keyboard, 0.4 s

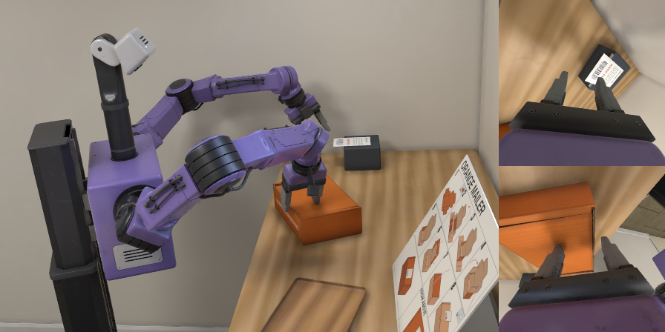R 66 655 1414, -12 91 40, -95 1 -30, 70. L 154 624 1836, 47 88 8, 84 -47 26, 52. Base. Camera 742, -3 36 93, 100 10 0

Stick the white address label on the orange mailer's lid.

R> x1 L> d11 f3 w21 i9 e11 l9
